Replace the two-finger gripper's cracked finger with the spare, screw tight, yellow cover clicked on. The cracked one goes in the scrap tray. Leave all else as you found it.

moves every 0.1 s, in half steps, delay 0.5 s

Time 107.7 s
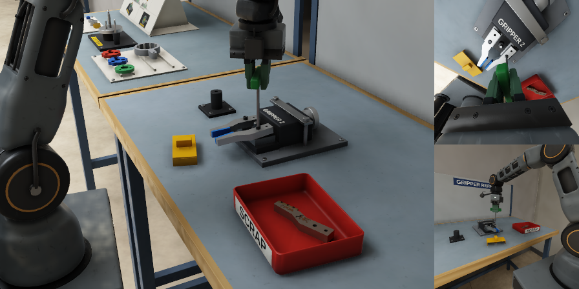C528 R514591479500600501591500458015e447523429

R501496498500384500500
R500498500500382500500
R500500500500382500500
R502500501500380500500
R503500499500380500500
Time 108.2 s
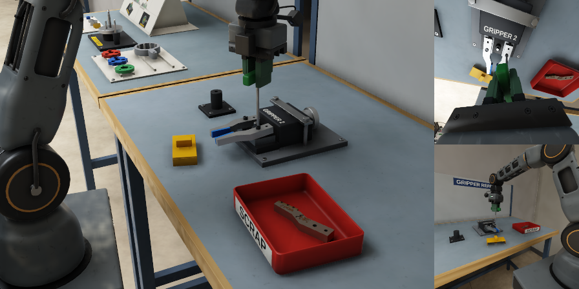C528 R514590478500600500588500452015e447523429

R501500498498380499500
R500500500498380499500
R499500502500382500500
R502500501500380500500
R502500501500380500500
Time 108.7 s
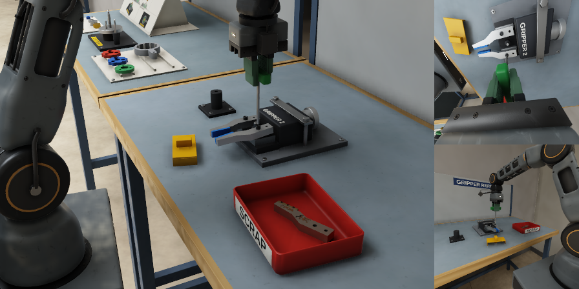C528 R514589479499600501582500557015e447523429

R500500500498382499500
R499500502498380499500
R499498502500380500500
R500500500500380500500
R500500500500380500500
